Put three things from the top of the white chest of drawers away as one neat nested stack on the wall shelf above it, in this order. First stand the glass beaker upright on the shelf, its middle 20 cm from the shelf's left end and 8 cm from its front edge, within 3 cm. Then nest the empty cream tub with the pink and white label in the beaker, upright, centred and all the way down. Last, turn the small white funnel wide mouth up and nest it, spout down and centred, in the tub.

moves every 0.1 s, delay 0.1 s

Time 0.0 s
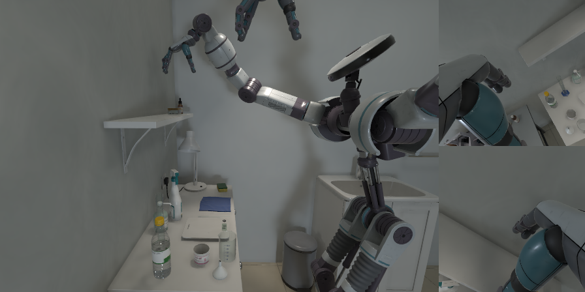C510 R445450525500600500400500501119t521486652i530630654m506630655e541472573 L529448398500600501600500499119t521514652i530370654m506370654e637440331

hold
R504506497499501500500t500503501i500497501m500496500
R509514492499503501500t500504501i500495501m500495500
R515525487498505502500t500505501m500495500
R521533481496507502500t500504501i500496500m500496500
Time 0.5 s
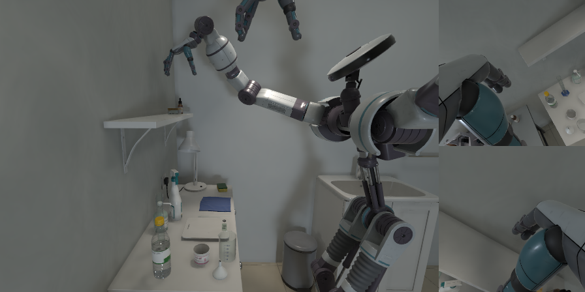C510 R449455522498600498400498505114t521490653i530625655m506626654e541478578 L529449398500600501600500499119t521514652i530370654m506370654e637440331

R524539479496508502500t500504501i500499500m500499500e504527525
R525541478496508502500t500508502i500496501m500498500e507520525
R526541478496508501500t500501500i500501500m500499500e510514525
R525542477495507501500t500498499i500500499e508513520
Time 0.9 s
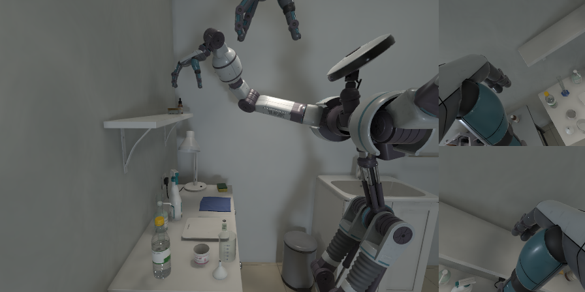C510 R460473513493600493402494517106t521497654i530622655m506623654e543488588 L529448398500600501600500499119t521514652i530370654m506370654e637440331

R524543478495507501500i500501499e504519514
R523543478496507501500e502520510
R522544477496506501500i500501500e504511510
R521543477496506501500e504509509
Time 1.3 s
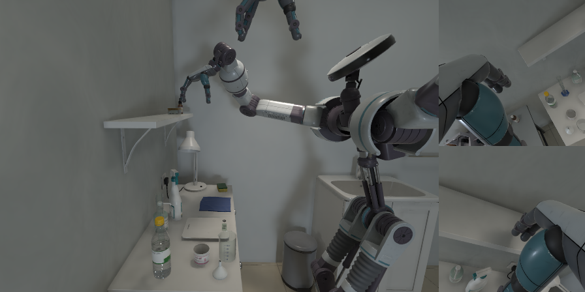C510 R470492503489599488404493528110t521493653i530623654m506623654e545495594 L529449398500600501600500499119t521514652i530370654m506370654e637440331

R522542478496506501500
R522544477496506501500
R521544477496506501500
R519544476496506501500e497511497
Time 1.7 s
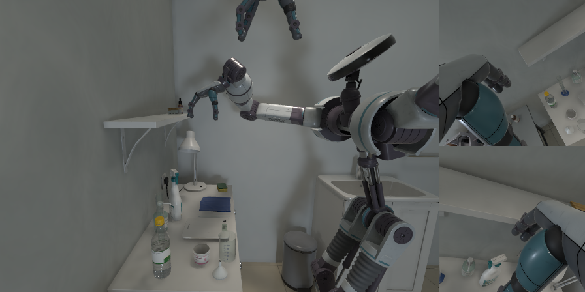C510 R481513492484597482408492538111t521493653i530624654m506623654e545504595 L529448398500600501600500499119t521514652i530370654m506370654e637440331

R519544476496506501500e498503498
R520543477496506501500e496510494
R520544477496505501500e493521489
R518544477496505501500e492520487
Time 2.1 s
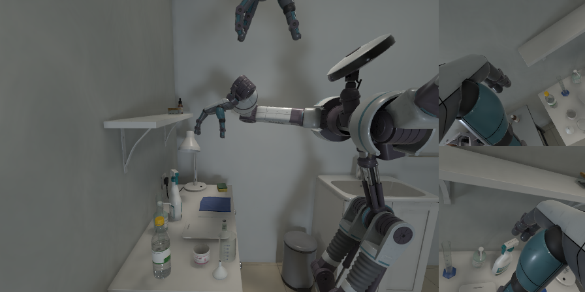C510 R489531482480596478412493547111t521492653i530624654m506623654e543509592 L530448398500600501600500499119t521514652i530370654m506370654e637440331

R517545477496506501500e492509487
R517544476496506501500e492509485
R518544477496505501500e492518482
R518546477496505501500e491527480
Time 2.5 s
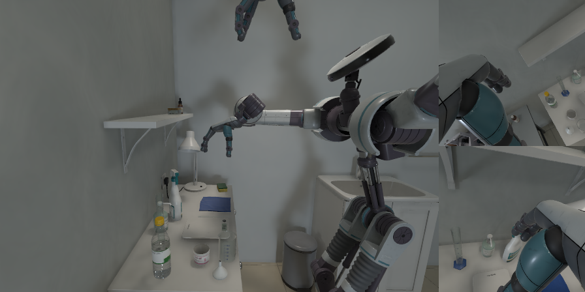C510 R495548473477594474416494554111t521493653i530624654m506623654e539515586 L529448398500600501600500499119t521514652i530370654m506370654e637440331

R518545477496506502500e490518478
R517544476496505502500e491510477
R516544477496505501500e492517476
R517546477496505501500e493530474
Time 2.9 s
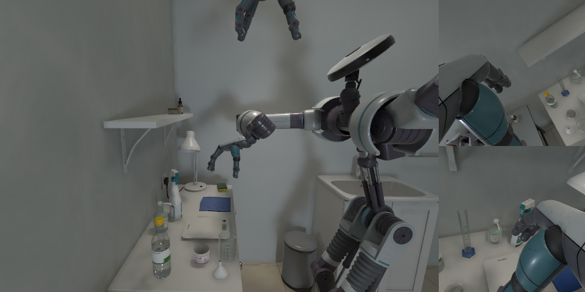C510 R503568463472592471421496561111t521492653i530624654m506623654e536523576 L529448398500600500600500499119t521514652i530370654m506370654e637440331

R518547477496505501500e495535473
R517545478496505502500e497534473
R518545478496506502500e499536473
R519546479496506502500e501538473
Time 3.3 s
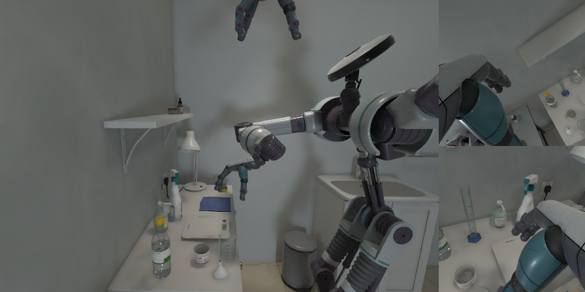C510 R510588453468589468426498568111t521492653i530624654m506623654e534538564 L529449398500600500600500499119t521514652i530370654m506370654e637440331

R516539481496504502500e505538478
R512531485497503501500e507534484
R507518492498502501500
R503507497
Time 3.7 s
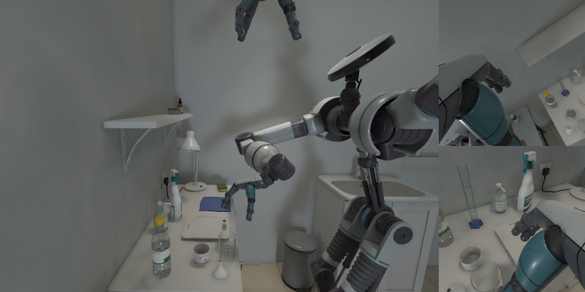C510 R516601446464587465430500571111t521492653i530623654m506623654e536551557 L529448398500600501600500499119t521514652i530370654m506370654e637440331

hold
hold
R500502500t500501500i500499500
R497510496t500505500i500495500m500496500
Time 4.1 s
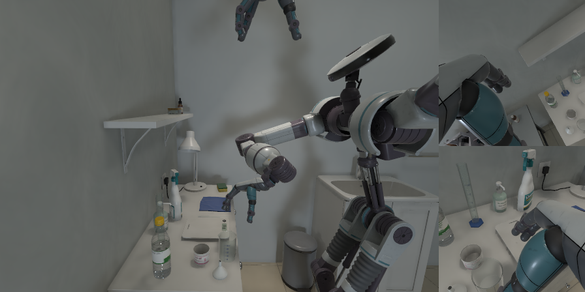C510 R516601446464587465430500571110t521493653i530623654m506623654e537552557 L529448398500600501600500499119t521514652i530370654m506370654e637440331

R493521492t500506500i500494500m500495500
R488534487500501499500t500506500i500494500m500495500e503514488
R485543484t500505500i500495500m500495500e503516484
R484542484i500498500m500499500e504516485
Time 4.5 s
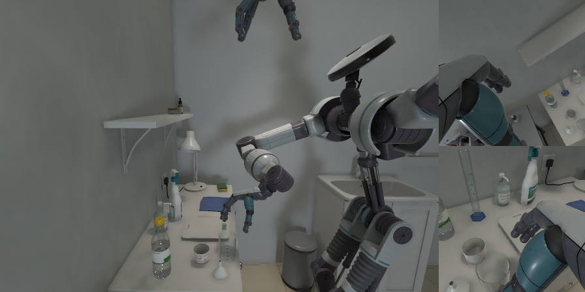C510 R511615441465587466431500572097t522500653i530616654m506618654e538557551 L529448398500600500600500499119t521514652i530370654m506370654e637440331

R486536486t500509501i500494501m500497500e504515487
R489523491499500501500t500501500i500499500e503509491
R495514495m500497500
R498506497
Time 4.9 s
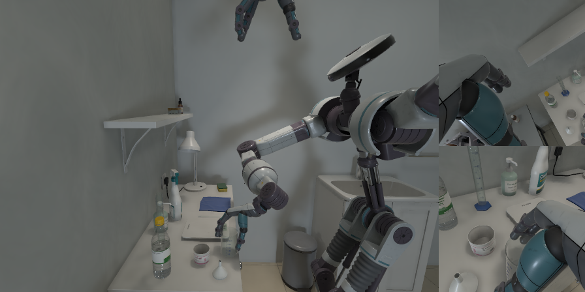C510 R506626436464587465431500572090t522504653i530613655m506615654e539562547 L529448398500600501600500499119t521514652i530370654m506370654e637440331

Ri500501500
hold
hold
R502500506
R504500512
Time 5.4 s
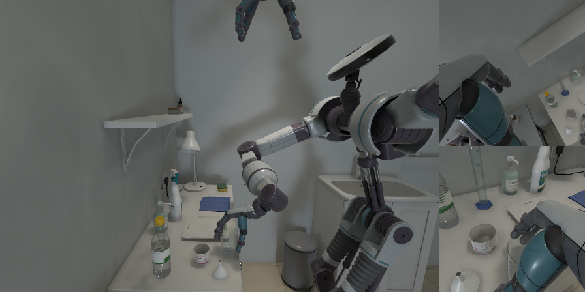C510 R506627436464587465431500572092t522502653i530614655m506615654e539563548 L529449398500600501600500499119t521514652i530370654m506370654e637440331

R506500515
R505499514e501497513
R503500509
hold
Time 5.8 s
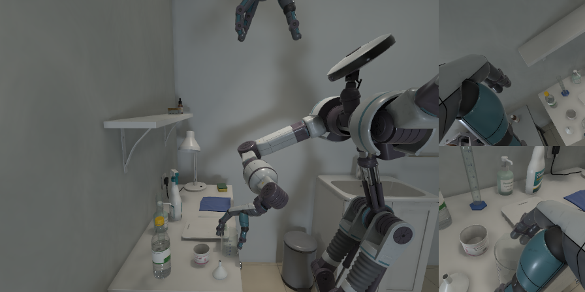C510 R508627442464586465431500572092t522502653i530614655m506614654e540562553 L529448398500600501600500499119t521514652i530370654m506370654e637440331

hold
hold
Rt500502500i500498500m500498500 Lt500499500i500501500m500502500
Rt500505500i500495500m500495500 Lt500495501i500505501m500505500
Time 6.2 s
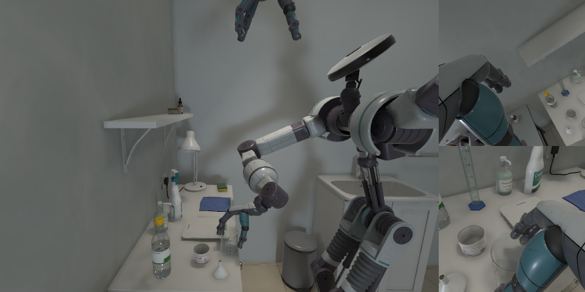C510 R509627442464587465431500572092t522502653i530614655m506614654e540562553 L529449398500600501600500499119t521514652i530370654m506370654e637440331

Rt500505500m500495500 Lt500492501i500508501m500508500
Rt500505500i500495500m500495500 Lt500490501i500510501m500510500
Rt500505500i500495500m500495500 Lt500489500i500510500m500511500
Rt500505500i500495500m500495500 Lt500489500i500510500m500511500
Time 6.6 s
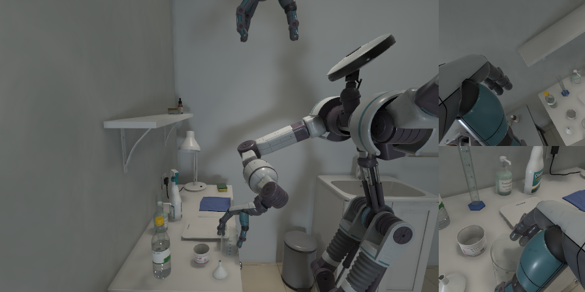C510 R509627442464587465431500572079t522508653i530607655m506608654e540562553 L529448398500600501600500499100t522502653i530383655m506381654e637440331

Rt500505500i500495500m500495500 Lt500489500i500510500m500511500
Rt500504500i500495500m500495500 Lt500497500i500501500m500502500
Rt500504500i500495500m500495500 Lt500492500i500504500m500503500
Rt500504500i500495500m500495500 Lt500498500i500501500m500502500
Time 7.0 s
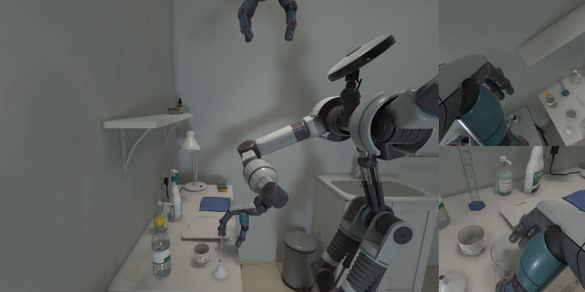C510 R509627442464587465431500572069t522513653i530602655m506602654e540562553 L529448398500600501600500499084t522494653i530389655m506389654e637440331

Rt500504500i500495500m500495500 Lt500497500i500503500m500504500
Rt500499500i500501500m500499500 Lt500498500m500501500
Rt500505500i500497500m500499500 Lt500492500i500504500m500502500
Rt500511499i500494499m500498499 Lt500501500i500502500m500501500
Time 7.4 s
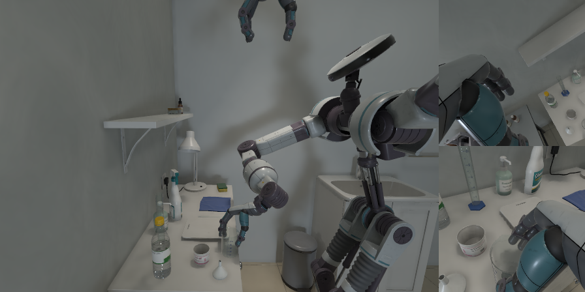C510 R509627442464587465431500572065t522514653i530600655m506599655e540562553 L529448398500600501600500499073t522487653i530394655m506392654e637440331

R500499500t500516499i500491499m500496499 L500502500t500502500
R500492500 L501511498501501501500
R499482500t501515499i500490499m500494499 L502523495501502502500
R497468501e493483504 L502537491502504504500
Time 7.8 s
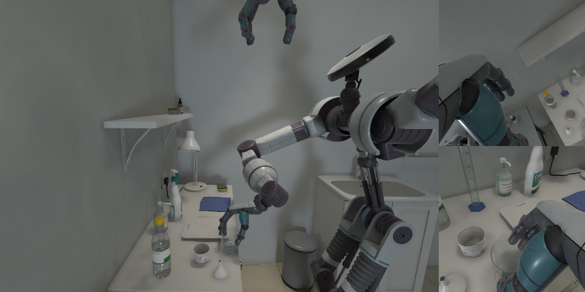C510 R508621443464587465431501572063t521516653i530599654m506599654e540561553 L530455397498600501600503497076t522490653i530394655m506393654e638444328

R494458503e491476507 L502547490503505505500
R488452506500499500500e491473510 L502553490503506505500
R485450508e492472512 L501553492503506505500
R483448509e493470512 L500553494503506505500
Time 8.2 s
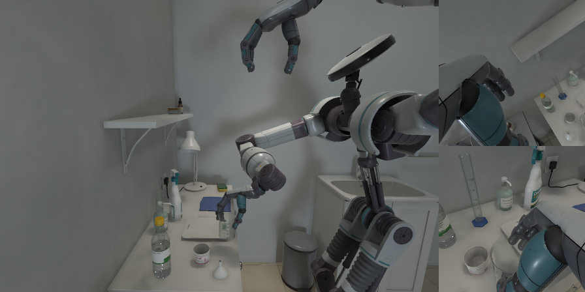C510 R503601445465586464430500571063t521516653i530599654m506599654e536550557 L530478394490599506599511489076t522490653i530394655m506393654e638468316

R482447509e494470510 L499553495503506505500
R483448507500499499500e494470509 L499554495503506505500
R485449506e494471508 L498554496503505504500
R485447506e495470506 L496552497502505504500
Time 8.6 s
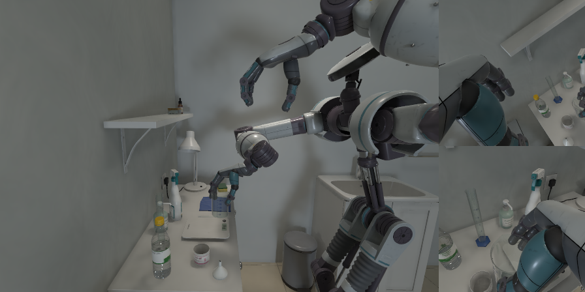C510 R497581448466587464429501571063t521516653i530599654m506599654e533537562 L529498392484598511597518482076t522490653i530394655m506393654e637499308

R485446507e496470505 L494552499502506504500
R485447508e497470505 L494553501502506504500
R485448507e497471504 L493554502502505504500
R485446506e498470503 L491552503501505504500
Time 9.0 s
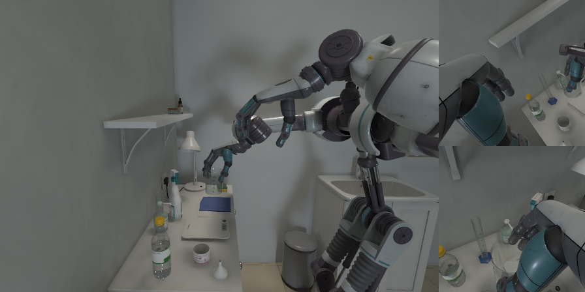C510 R490558451466587464429501571063t521516653i530599654m506599654e532524564 L526521393479596516593525475076t522490653i530394655m506393654e636529309

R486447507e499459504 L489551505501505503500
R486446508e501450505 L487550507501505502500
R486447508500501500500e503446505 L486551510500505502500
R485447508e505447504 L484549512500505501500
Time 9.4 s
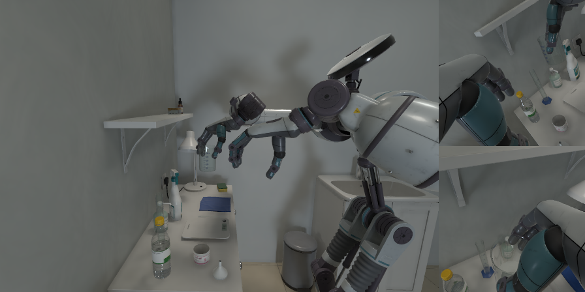C510 R483532454465587465430501571063t521516653i530599654m506599654e532504566 L519546397477595519590529467076t522490653i530394655m506393654e639544312

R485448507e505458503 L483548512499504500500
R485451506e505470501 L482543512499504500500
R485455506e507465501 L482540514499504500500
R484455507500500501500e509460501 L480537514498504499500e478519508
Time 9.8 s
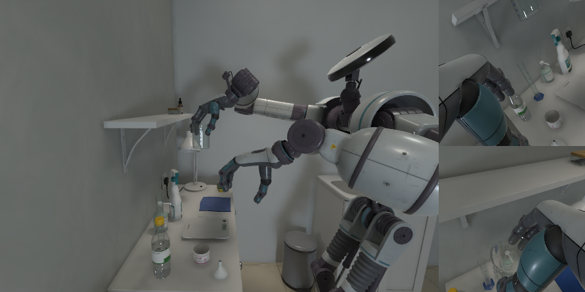C510 R476511457465587465430501571063t521516653i530599654m506599654e535487567 L512565402479596518588527460076t522490653i530394655m506393654e635542311

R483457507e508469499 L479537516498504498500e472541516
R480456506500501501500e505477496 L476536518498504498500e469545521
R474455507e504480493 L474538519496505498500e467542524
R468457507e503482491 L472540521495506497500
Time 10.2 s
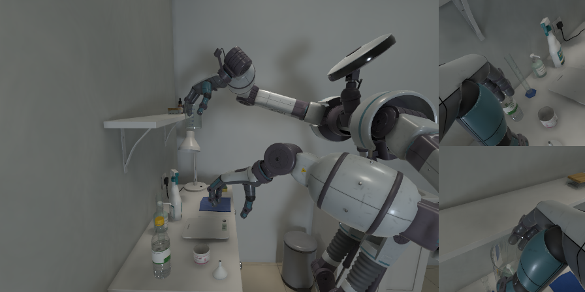C510 R468495459465587466431500572063t521516653i530599654m506599654e537476565 L503579409483597516586522454076t522490653i530394655m506393654e621560320

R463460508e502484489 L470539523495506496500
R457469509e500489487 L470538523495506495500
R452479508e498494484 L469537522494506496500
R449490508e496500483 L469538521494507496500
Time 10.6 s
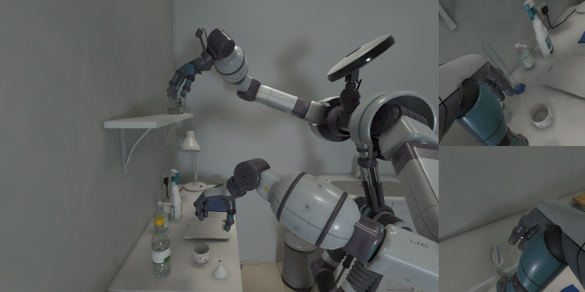C510 R450481462466587466430501572063t521516653i530599654m506599654e537471559 L490596419492599509582512444076t522490653i530394655m506393654e604574333

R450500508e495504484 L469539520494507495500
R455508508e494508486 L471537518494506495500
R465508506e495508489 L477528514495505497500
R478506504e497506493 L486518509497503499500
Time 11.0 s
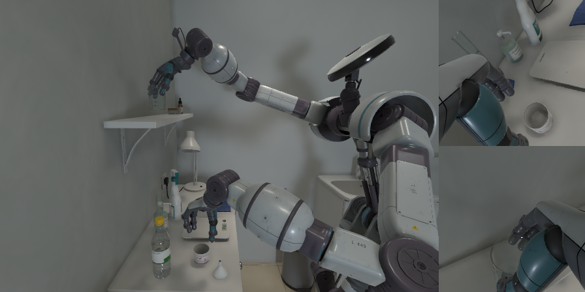C510 R431482465466587465430501572063t521516653i530599654m506599654e535473552 L478612427500600501576501436076t522490653i530394655m506393654e589580346

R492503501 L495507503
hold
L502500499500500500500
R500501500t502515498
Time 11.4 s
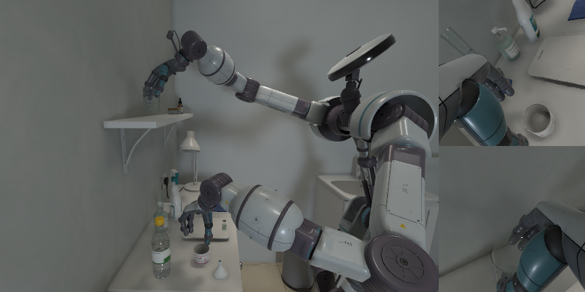C510 R429483465464587465430500572063t521516653i530599654m506599654e535473551 L477614428500600500576500435076t522490653i530394655m506393654e588580347

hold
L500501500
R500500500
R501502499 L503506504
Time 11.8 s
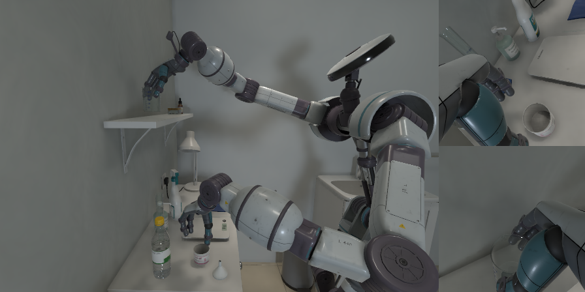C510 R429483465464587465430500572063t522516653i530599654m506599654e535474551 L476614428500600500576500435076t522490653i530394655m506393654e588580347

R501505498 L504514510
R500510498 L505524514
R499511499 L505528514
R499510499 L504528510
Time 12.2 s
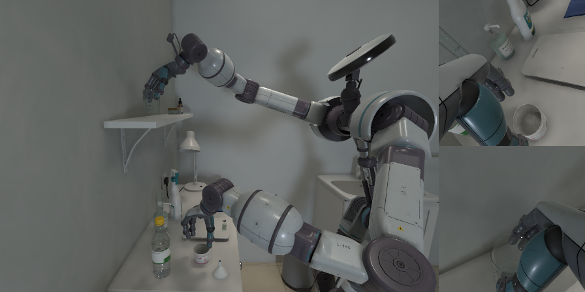C510 R429487465464587465431500572063t522516653i530599654m506599654e534476552 L479623433501600500576500435076t522490653i530394655m506393654e589585350

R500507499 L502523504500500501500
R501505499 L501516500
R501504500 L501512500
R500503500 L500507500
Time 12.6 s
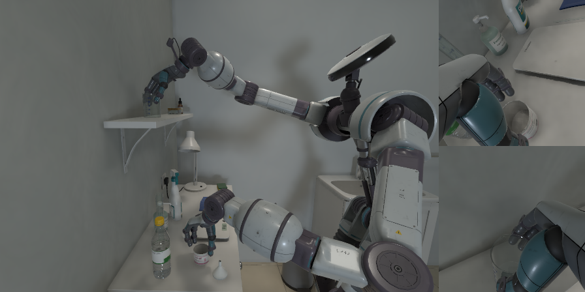C510 R429489464464587465430500572063t522516653i530599654m506599654e534477552 L479630434500600500576500435076t522490653i530394655m506393654e591587352

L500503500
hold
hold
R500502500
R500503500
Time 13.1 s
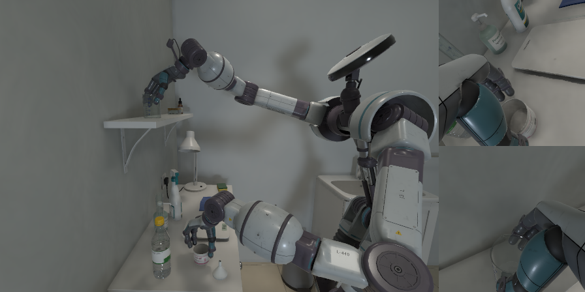C510 R429490464464587465430500572063t523516653i530599654m506599654e534477552 L479631434500600500576500435076t522490653i530394655m506393654e591588352

R500503500
hold
Rt499515499
hold
Rt499511500i499493500m500496500 Lt500498500i500501500m500502500
Rt500504500i500497500m500499500 Lt500495500i500504500m500505500
Rt500500499i500501500m500501500
Rt500499500 Lt500495500i500504500m500505500
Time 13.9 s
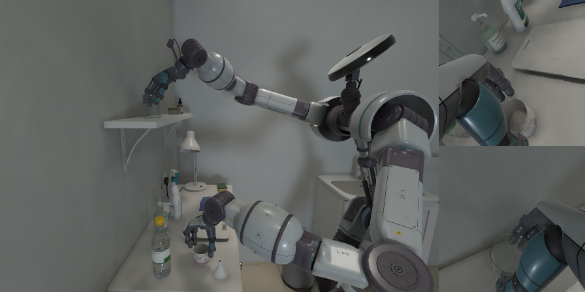C510 R429490464464587465430500572064t523515653i530599655m506599654e534478552 L479631434500600500576500435071t522488653i530396655m506396655e591588352

Rt500499500i500501500m500501500 Lt500496500i500504500m500505500
Rt500499500i500501500m500501500 Lt500496500i500504500m500505500
R500500500t500497500i500503500m500503500 Lt500496500i500505500m500505500
Rt500494500i500506500m500507500 Lt500496500i500505500m500505500
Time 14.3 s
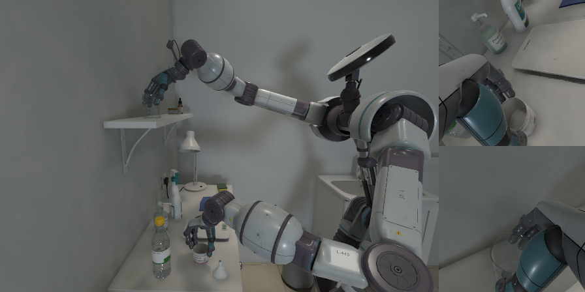C510 R429491464464587465430500572067t523513653i530601655m506600654e534478552 L479631434500600500576500435061t522483653i530401655m506402655e591588352

Rt499492500i500509500m500509500 Li500505500m500505500
Rt499492500i500509500m500509500 Lt500499500i500502500m500501500
Rt499495500 Lt500493499i500504499m500501499
Rm500503500 Lt500487499i500507499m500502499
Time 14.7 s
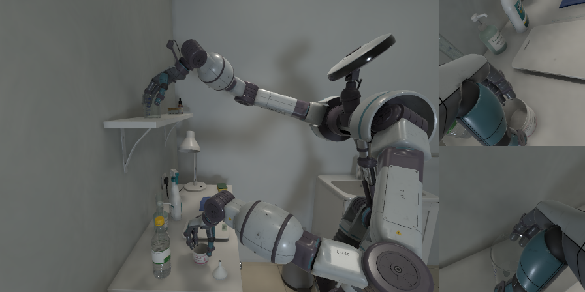C510 R429491464464587465430500572085t522505653i530611655m506610654e534478552 L479631434500600500576500435058t522483653i530404655m506404655e591588352

Lt500485498i500508499m500504499
Lt501485498i500510499m500506499
R500499500
R502494502 L500496500
R504487504e504490504 L500491500
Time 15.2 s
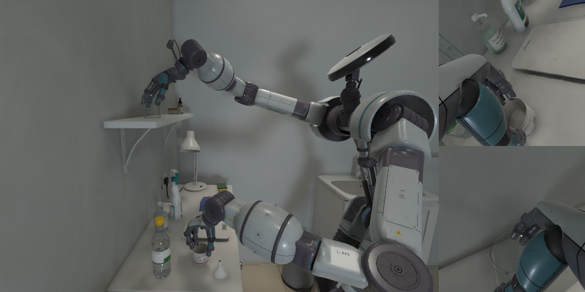C510 R429490464464587465430500572088t522503653i530612655m506612654e534478553 L479631434500600500576500435055t522480653i530404655m506405654e591588352

R507479507 L500484500
R510473509 L501481500
R511469509 L500478500
R511470509 L500479500
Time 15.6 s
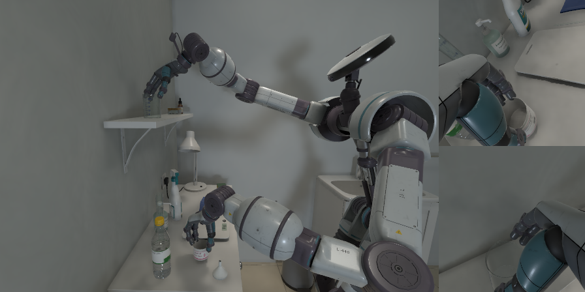C510 R433479468464587465431500572088t522503653i530612655m506612654e536472555 L479623434499600500576500435055t522480653i530405655m506405654e590585350

R516472508 L499484500
R523475508e509485513 L500489500
R531480507e510486517 L501494500
R537484507e510489520
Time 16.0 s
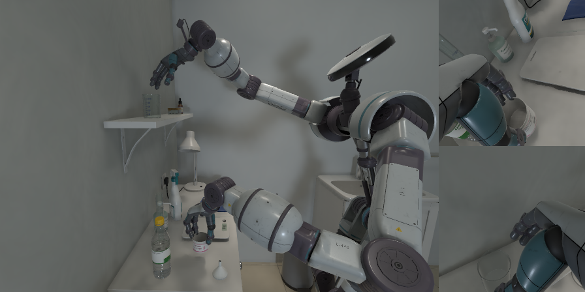C510 R440469471464587465431500572088t522503653i530612655m506612654e540466560 L479618434500600500576500435055t522480653i530405655m506405654e589583350

R533491505
R524495503
R512498500 L498500500
hold
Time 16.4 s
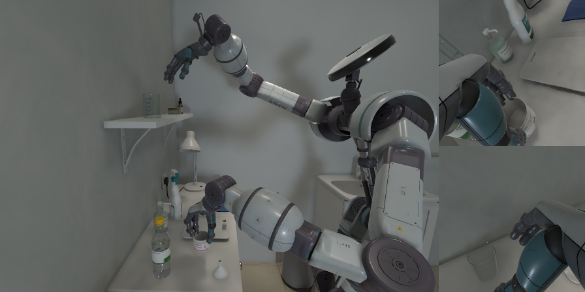C510 R453465473463586465431499572088t522503653i530612655m506612654e542464566 L479617434500600500576500435055t522480653i530405655m506405654e589584350

R499501499
hold
Ri499500500
Rt499498500i498503500m500494499
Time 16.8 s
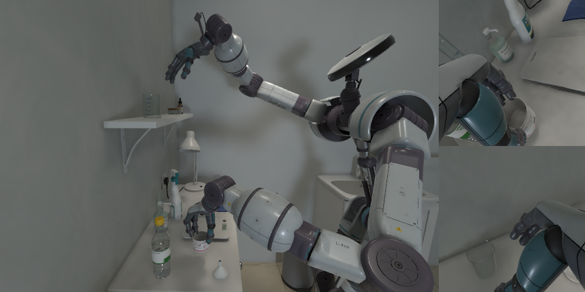C510 R453465473464587466431500572088t522503653i530612655m506612654e542464566 L479618434500600500576500435055t522480653i530405655m506405654e588584350

Rt500493501i496509501m500473489
Rt500487500i494512500m501448463 L500500500
Rt500486499i493510499m502451446
Rt500490498i495508498
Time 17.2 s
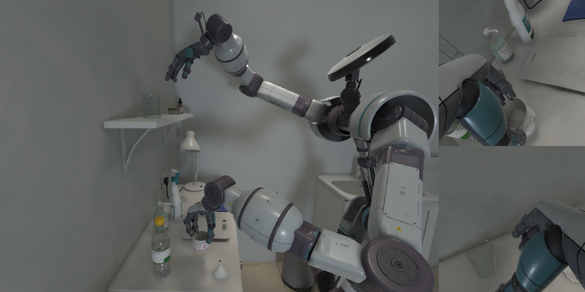C510 R453465473464587466430500572082t521491653i524625655m507562620e542464566 L479618434500600500576500435055t522480653i530405655m506405654e589584350

Rm501492478
Rm501498492
Rm501500494
Rt500502501i500498501 L499498500
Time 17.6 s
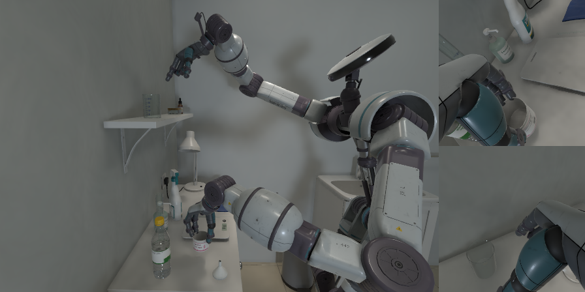C510 R453465473464587466430500572084t521486652i522628653m508554597e542464566 L479617434500600500576500435055t522480653i530405655m506405654e589584350

Rt500505501i500495501 L498489501500501500500
Rt500508501i500491501 L497477502
Rt500511501i500490500 L496463503500502500500
R502501500t500512501i500490500 L496453504500503499500
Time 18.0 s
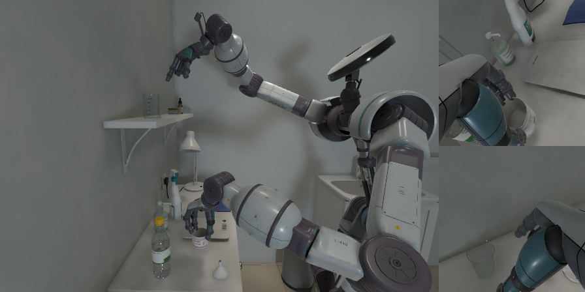C510 R453465473464587466431500572075t521491653i522620655m509554593e542464566 L478611434500600500575500434055t522480653i530405655m506405654e585581350

R509508499500500501500i500490500 L497447505499503499500
R517516498502500503500t500504499i500490500 L499446505499503499500
R528526497504500505500t500501498i500489500e503507517 L501447506500503499500
R536532495505499506500t500504499i500489500e504506518 L502446506500503499500
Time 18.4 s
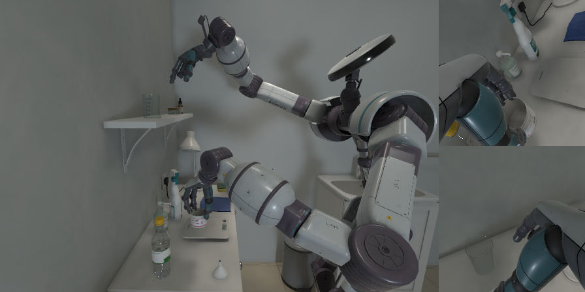C510 R458470473461586467431496572058t522502654i522607655m509554593e542466570 L477588436500600499572499430055t522480653i530405655m506405654e576573350

R540536494506499506500t500508500i500489500e502510516 L504447506500503499500
R539538494506499506500t500510500i500489500e501510513 L504446506
R537540493506498505500t500511500i501489500e502505510 L503447506500502500500
R535542494506497504500t500510500i501490500e506494508 L502448507500502499500
